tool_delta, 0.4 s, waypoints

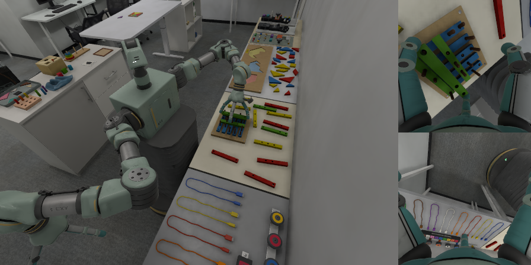R -445 641 141, 0 100 0, 49 0 87, 142, tips 0 -108 127, 96 55 129, -96 55 129. L 151 741 757, -17 89 -43, -31 -46 -83, 142, tips 0 80 146, 80 -40 142, -80 -40 142. Base. Camera 838, -4 75 66, 100 5 0

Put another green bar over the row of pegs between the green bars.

R500500500t500499499i500500500m500500500 L500484530t500501500i483503506m516503506 B500500500
